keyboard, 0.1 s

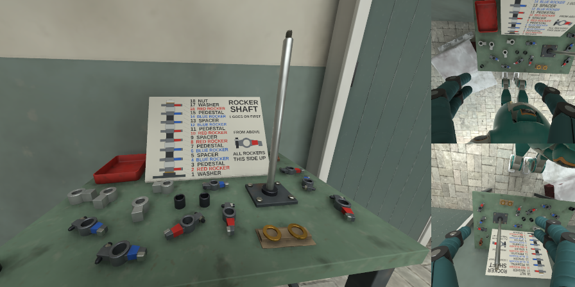R 170 -195 157, -2 100 7, -96 0 -27, 102, tips 0 -61 145, 12 58 147, -12 58 147. L -185 -252 267, -1 100 0, 99 1 10, 102, tips 0 60 146, 12 -59 147, -12 -59 147. Base. Head -6 17. Camera 252, 0 29 96, 100 0 0

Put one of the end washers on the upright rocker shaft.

R> a1 f10 w3 i1 q3 j1 x16 thumb 0 2 0 index 0 -4 0 middle 0 -4 0 L> x15 thumb 0 -1 0 index 0 3 0 middle 0 3 0
